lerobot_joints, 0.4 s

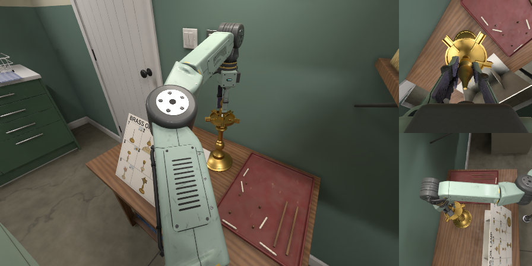R joints -52 116 90 51 69 106 -127, 797 254 312, 0 0 -100, -82 -58 -1, 28. Torso joints 598. Base. Camera 232 43 613, 70 40 -59, 50 -87 0
{"j1.pos": -52.1, "j2.pos": 116.4, "j3.pos": 90.4, "j4.pos": 51.3, "j5.pos": 68.8, "j6.pos": 105.6, "j7.pos": -127.3, "grip.pos": 23, "t1.pos": 598.5, "forward.pos": 0.0, "left.pos": 0.0, "turn_left.pos": 0.0}

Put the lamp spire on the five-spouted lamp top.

{"j1.pos": -53.2, "j2.pos": 115.7, "j3.pos": 90.5, "j4.pos": 53.7, "j5.pos": 68.9, "j6.pos": 104.3, "j7.pos": -128.3, "grip.pos": 0, "t1.pos": 598.6, "forward.pos": 0.1, "left.pos": 0.0, "turn_left.pos": 0.0}
